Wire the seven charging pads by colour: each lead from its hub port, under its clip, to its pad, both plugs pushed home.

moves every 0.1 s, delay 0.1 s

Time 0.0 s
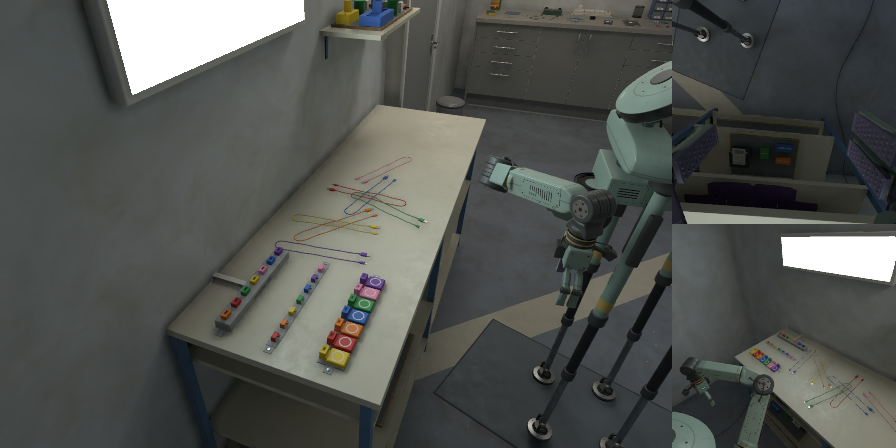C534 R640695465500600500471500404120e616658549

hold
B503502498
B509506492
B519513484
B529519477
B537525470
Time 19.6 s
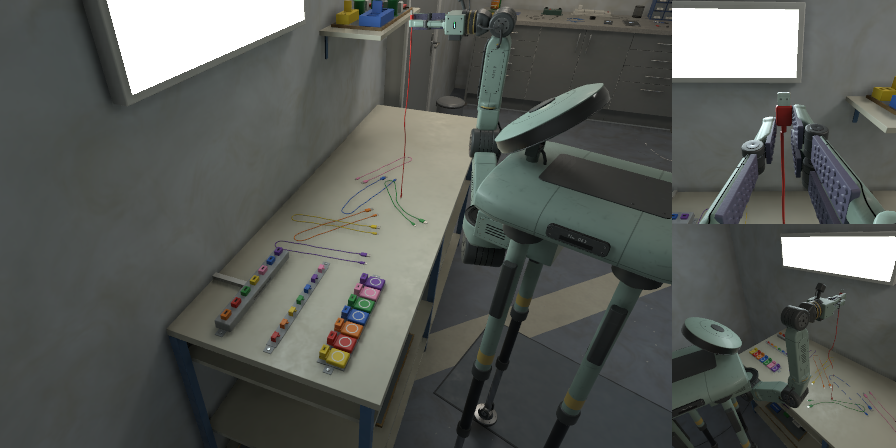C534 R556567613408507539539500592015e615652587

B489543500
B489543499
B489541499
B489540499
B490537499
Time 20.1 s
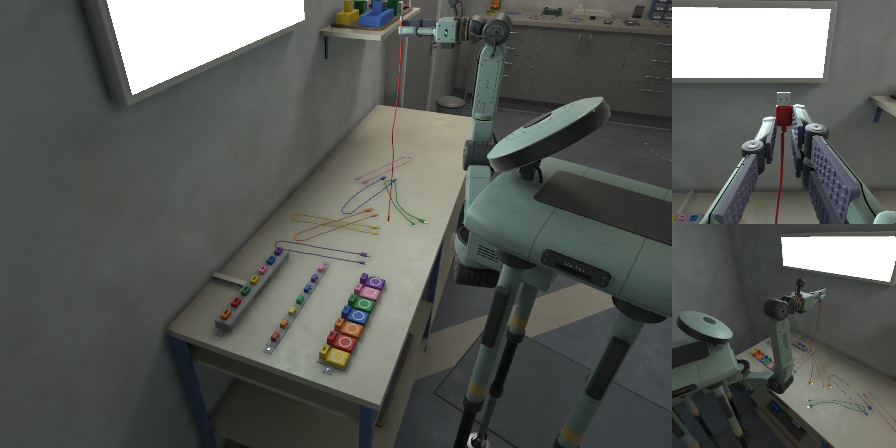C534 R546567592408507540540500592015e605653565

B491536499
B492533499
B492529500
B492527500
B494523500
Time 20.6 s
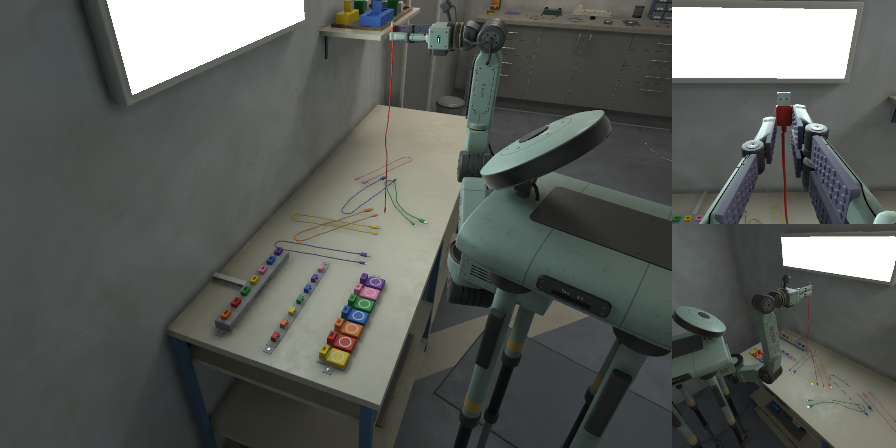C534 R538567575409507540540500592015e597653547

B495521499
B496518499
B496514500
B497510500
B498506500
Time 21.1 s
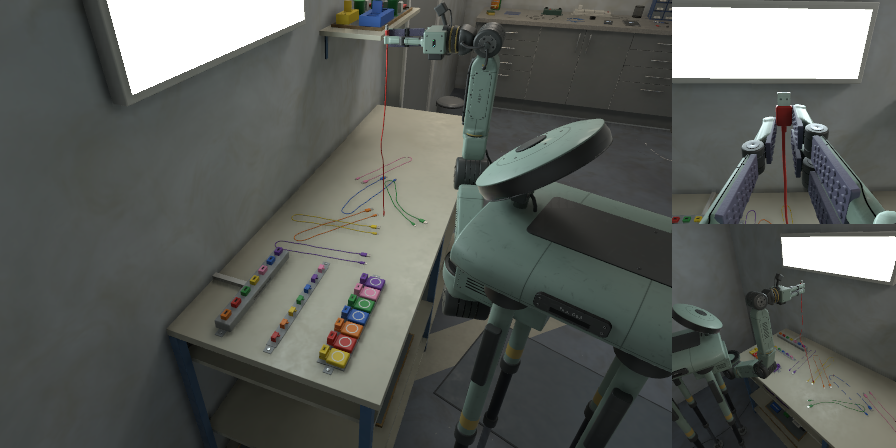C534 R534567565409507540540500592015e593653538

hold
hold
hold
hold
hold
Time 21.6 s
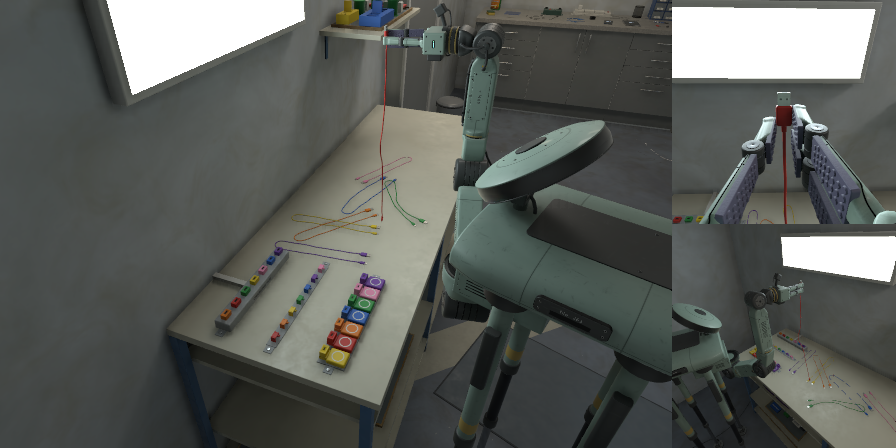C534 R533567564409507540540500592015e592653536

hold
R497509493499500497500
R492519485497500493500
R487529476495500488500
R485537469493499485500e505498498
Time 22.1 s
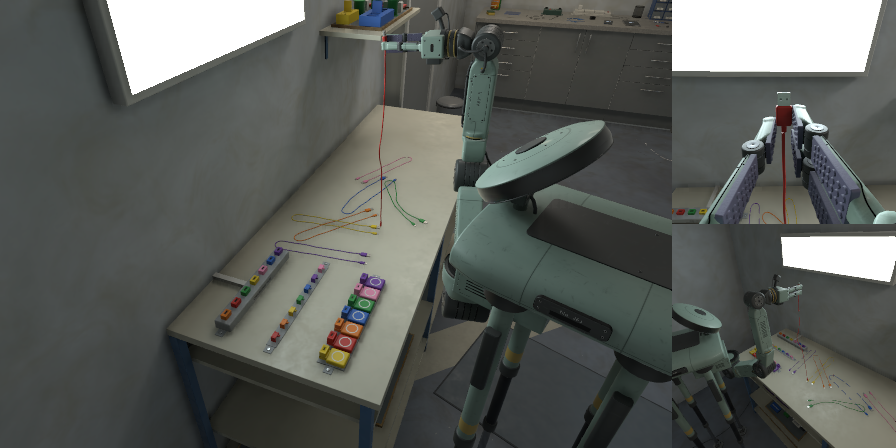C534 R532571561409512540540500592015e592653537

R483541465493499483500e519496493
R482544464493499482500e521493491
R483544465493499482500e518491490
R482545464495497482500e511492492
R481545464497495481500e509491491
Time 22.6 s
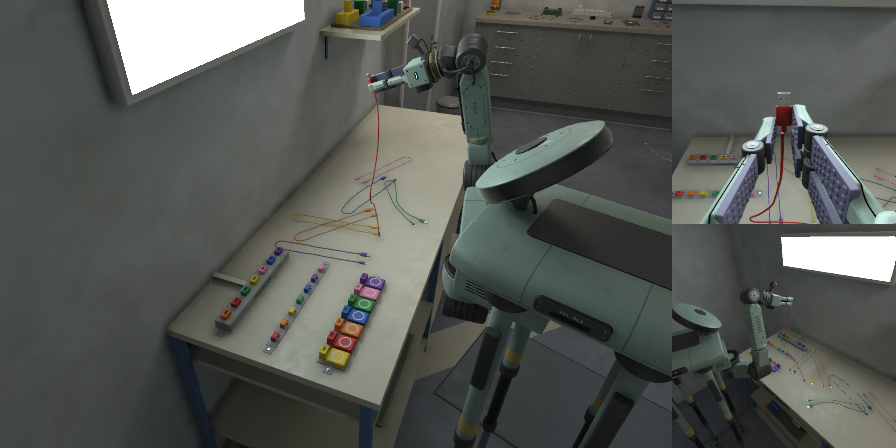C534 R523592543417543536539499592015e600652534

R481544465499494482500e502492494
R481543466501492482500
R480543466503489483500
R479544466505486483500
R479544466506485483500
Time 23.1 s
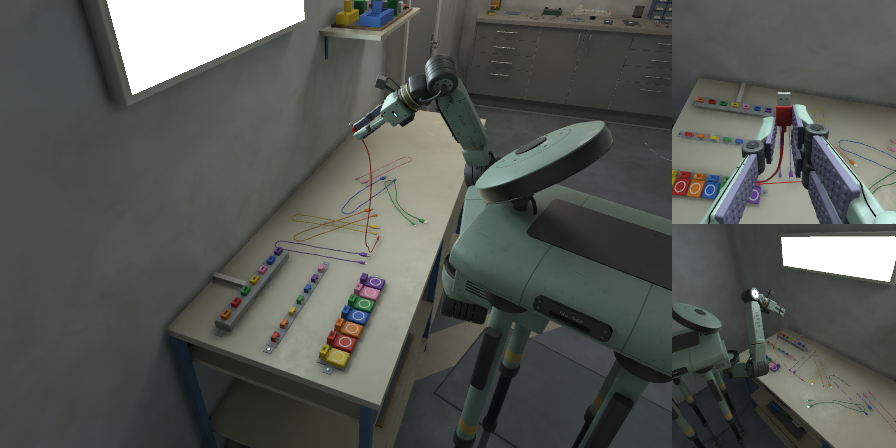C534 R513616524432568528526487596015e600649532

R479543468507484484500
R478543468506483485500
R477543470504484485500e470502507
R476542472502486486500
R472543473500489486500
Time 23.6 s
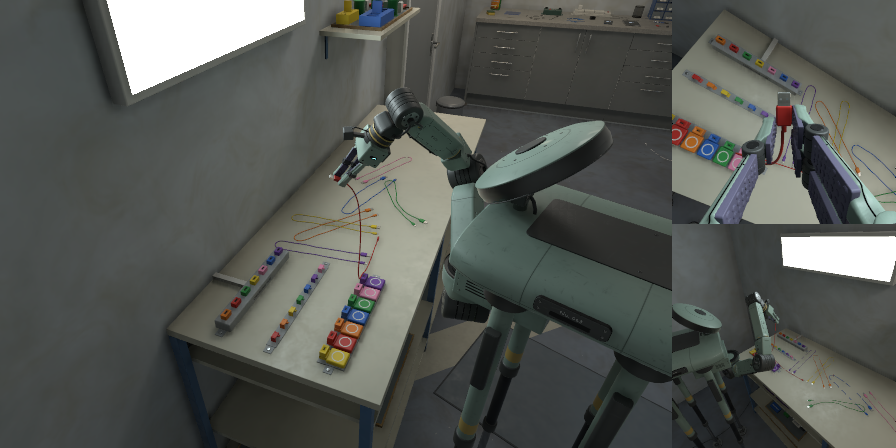C534 R501640507448583519492473596015e587649535

R470543474498493486500e463500500
R469542476496497487500e457503500
R467542478495500487500e456503498
R465541480494503487500
R464541482493506487500
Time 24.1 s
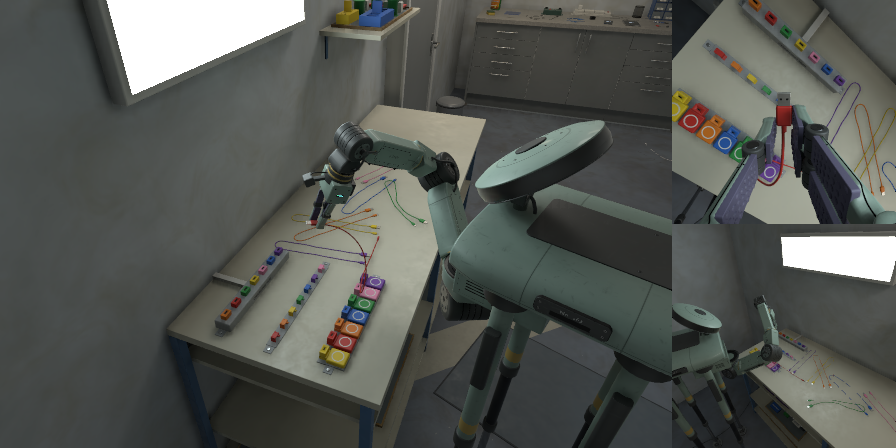C534 R485663493469595510475481595015e566650535

R463541483493509488500
R463539485494510488500
R464537487495511489500
R467535489496512491500
R470531491496512492500
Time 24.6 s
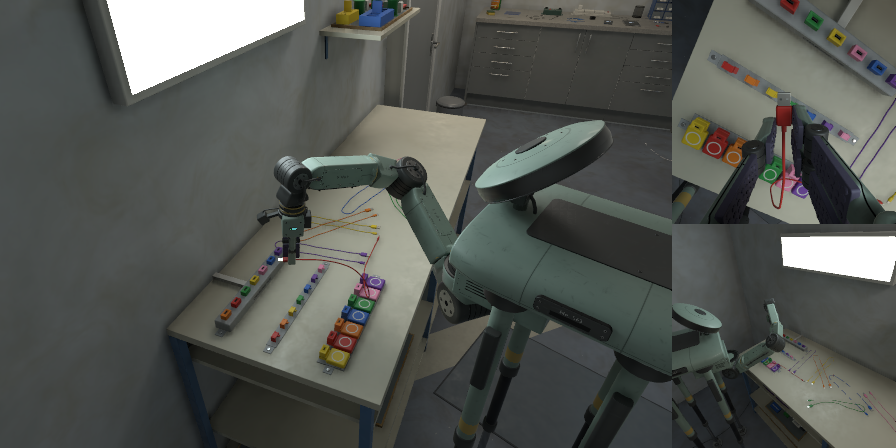C534 R465685484494600502487497599015e542651528

R473527494497512493500
R475525495498512494500
R476524496498512494500
R475524496498513494500
R474525496499514494500
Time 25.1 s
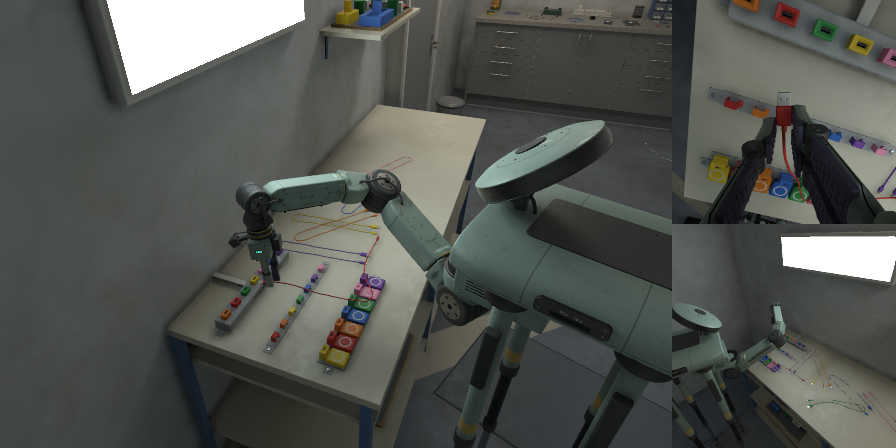C534 R451700480509600497509502600015e525657521

R475524497500514494500
R475524498500514494500
R478521498500513495500
R483517498500510496500
R491508499501506498500
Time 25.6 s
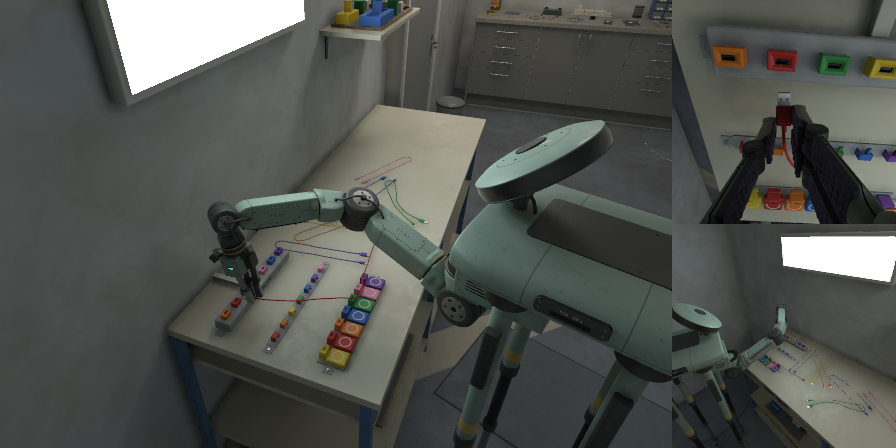C534 R438713479520598492534501594015e511666511

R497503500
R500500500500500501500
hold
hold
hold
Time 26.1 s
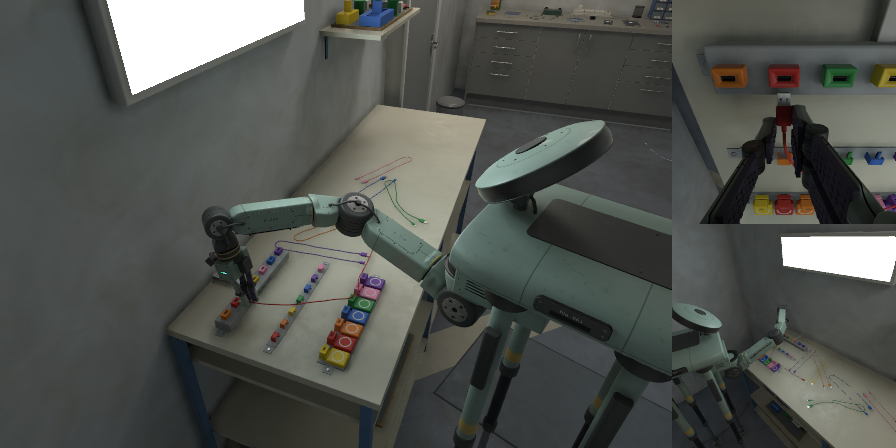C534 R435715479521597491539500592015e509667509

hold
hold
hold
hold
hold
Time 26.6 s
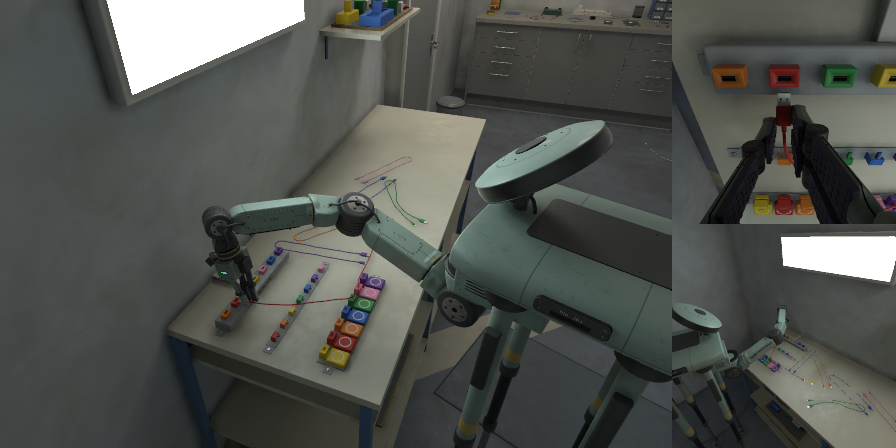C534 R435715478521597491539500592015e509667509

hold
R501506500
R501511500
R499509501
R496502502
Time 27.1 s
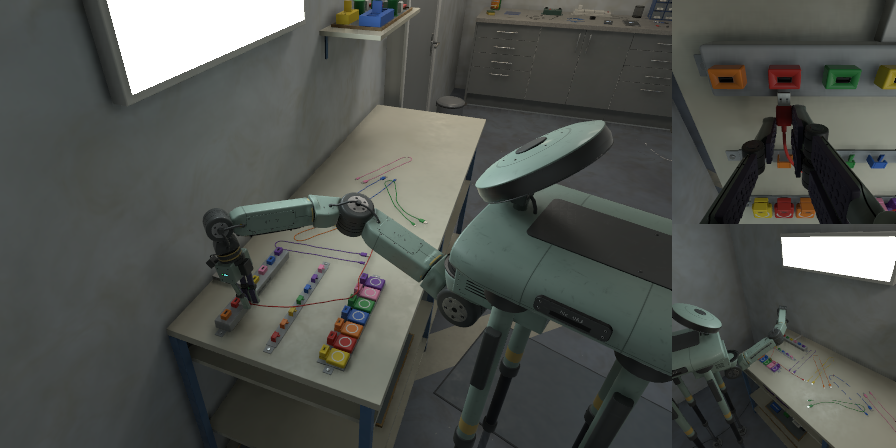C534 R436718478521597491539500592015e509668510

R496498502501500501500
R497496502501500503500
R496493502502500505500
R495490502503500506500
R494491503503500507500
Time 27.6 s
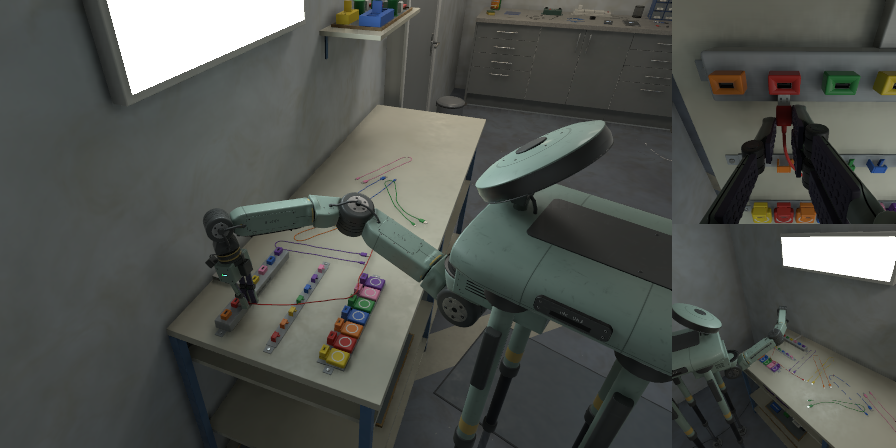C534 R435717479518598492538500592016e509667510

R494492503503500507500
R493492503503500507500
R493493503503500507500e507489501
R492494504502500507500
R492495504503500507500
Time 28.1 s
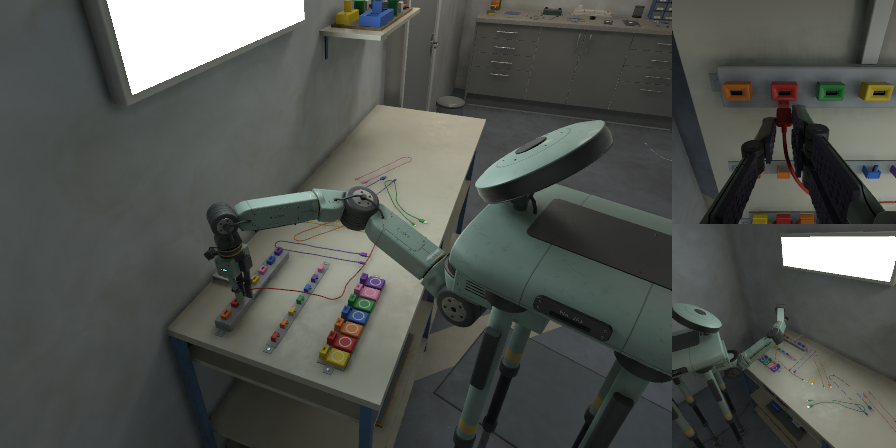C534 R432713480507600498538500592016e512663511

hold
R498499501501500502490
R500496500
R501492500499500501500
R498495502496500505500e506506512
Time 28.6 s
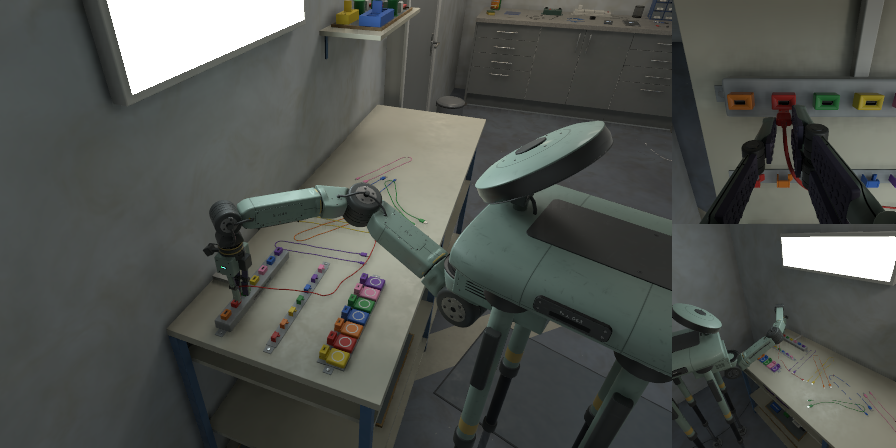C534 R430711481500600500538500592015e514661512

R494500504493500509500e510516521
R493503504494500509500e508514518
R496503501498500506500
R498503499
R500504500
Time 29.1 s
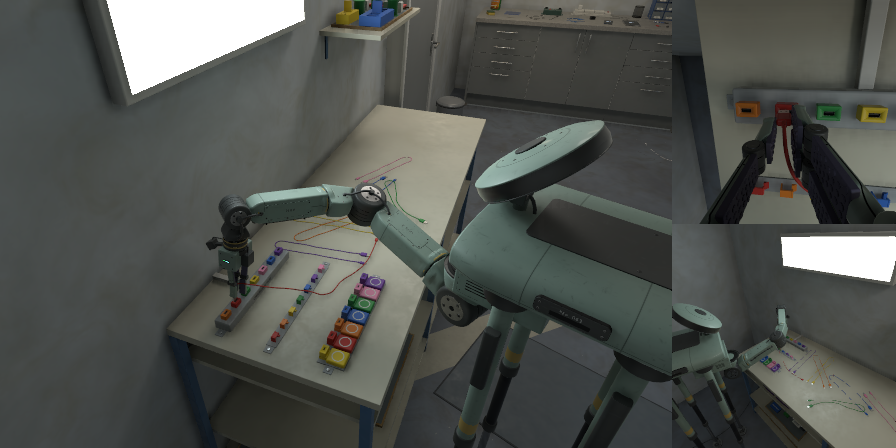C534 R427710482488599493537511592014e518665518

hold
R500502500
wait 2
R501501500
R502501500
R503501500
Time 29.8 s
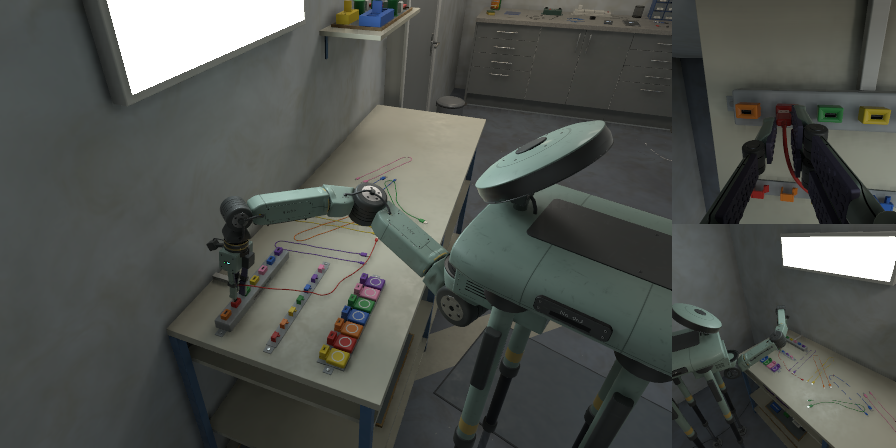C534 R427711482487599493537511592014e518665519

R504501501
R503501503501500498500
R502501504502500497500
R499501502503500494500
R498501502503501491500
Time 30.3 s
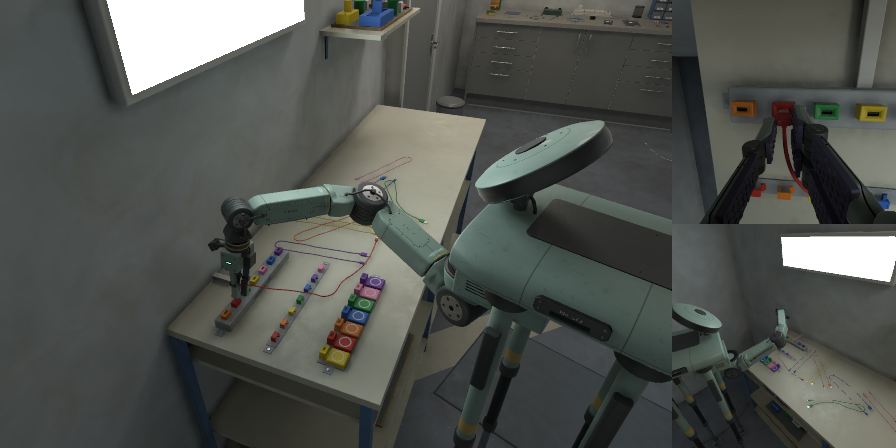C534 R428711483489599494537509592014e518665519

R497503500504501492500
R497504499504500495500
R498502500503500498500
hold
hold
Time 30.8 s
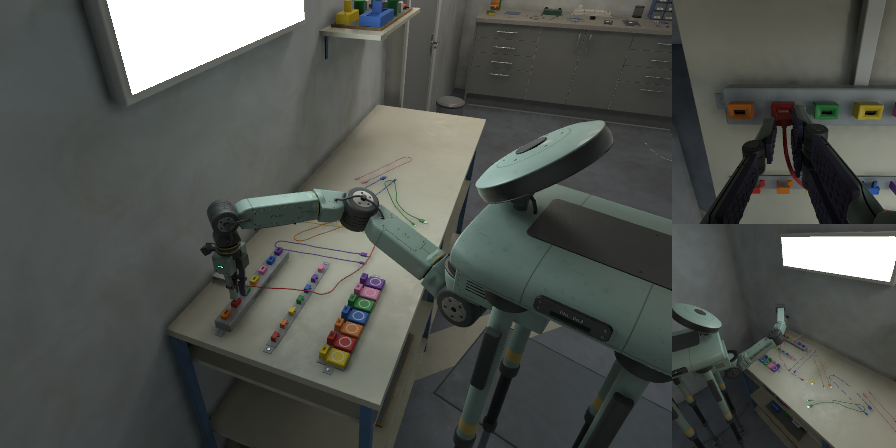C534 R427712482500600500538500592014e512665512

R499505501
R500509501
R500512501
R500513501
R499511501
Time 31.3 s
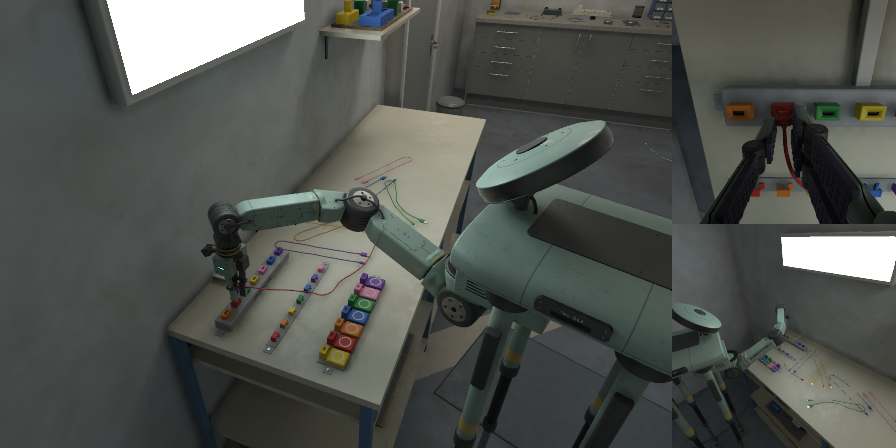C534 R427714482499600500538500592014e512665512

hold
hold
R500507501
R500504501
R500501501
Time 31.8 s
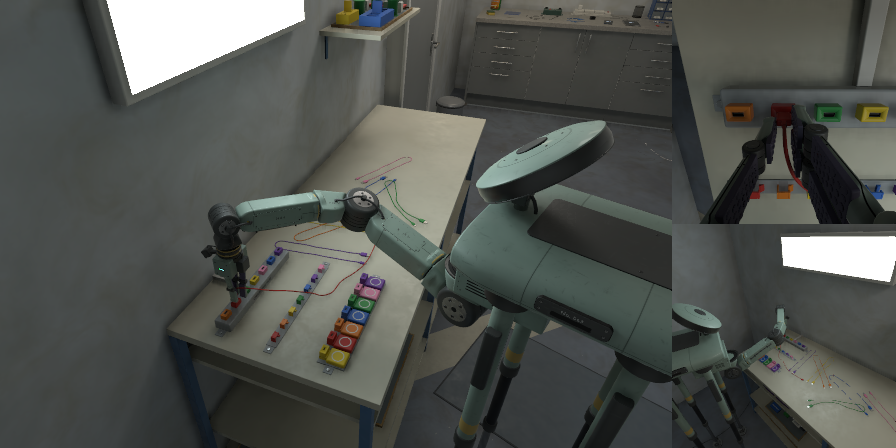C534 R427714482499600500538500592014e512666512

R500498501
hold
R500497500
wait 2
R500498501500500500512
hold
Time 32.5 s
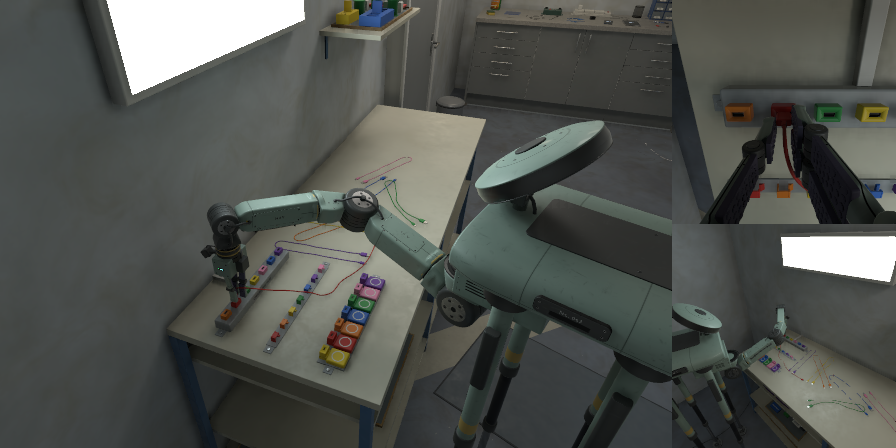C534 R427714482500600500538500592014e512665512

R500491500
R500483499
R502473499
R504468498
R509467496
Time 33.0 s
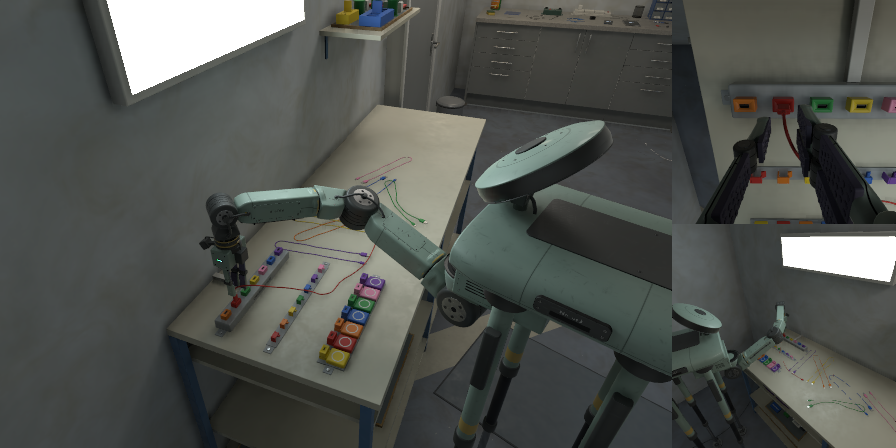C534 R428705482500600500538500592027e512663510

R514471493
R515480494
R512488496
R506495498
R502499499
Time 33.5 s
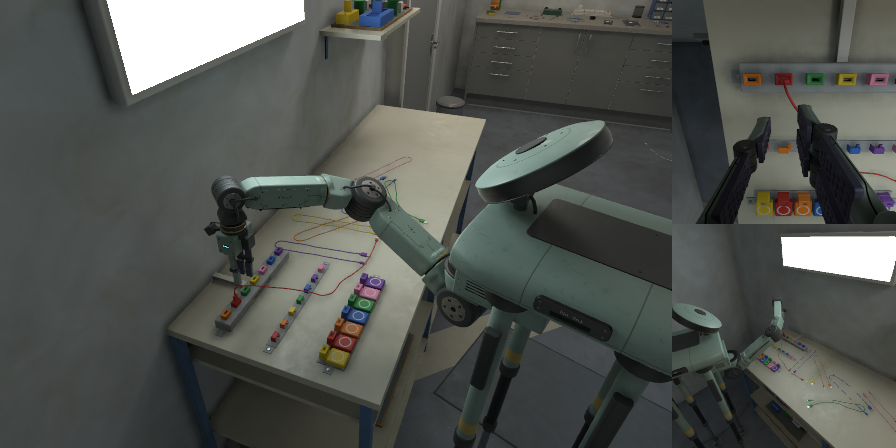C534 R434693479500600500538500592027e516656510

hold
hold
R510505502500494500494
R522511503501487500500
R532516505500482500500
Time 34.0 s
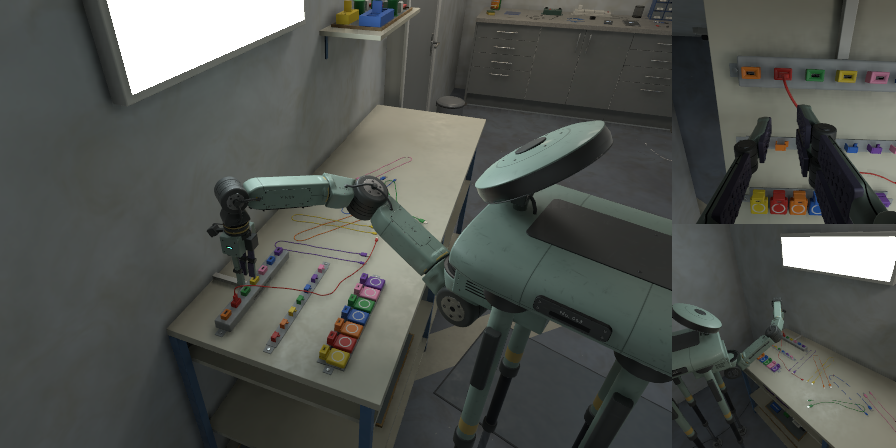C534 R437695480500600500533500595023e517656512

R537518505500479500500
R540519506500477499500
R541519505500476499500
R540520505500476499500
R540520506500477499500
